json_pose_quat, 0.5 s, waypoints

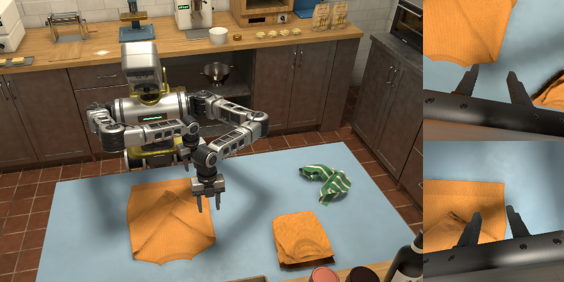R 239 137 922, 0 0 -100, -26 96 0, 45. L 507 158 962, 15 -1 -99, 0 100 -1, 51. Base. Camera 1356 33 1932, -78 13 -62, 18 98 -2
{"right": {"position": [0.239, 0.137, 0.922], "rotation": [0.002, -0.133, 0.991, 0.001], "gripper": 0.045}, "left": {"position": [0.507, 0.158, 0.962], "rotation": [0.076, -0.001, 0.997, -0.004], "gripper": 0.051}, "base": [0.000, 0.000, 0.000]}

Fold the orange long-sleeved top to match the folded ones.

{"right": {"position": [0.239, 0.139, 0.900], "rotation": [0.001, -0.092, 0.996, 0.001], "gripper": 0.035}, "left": {"position": [0.513, 0.160, 0.930], "rotation": [0.055, -0.001, 0.998, -0.001], "gripper": 0.043}}
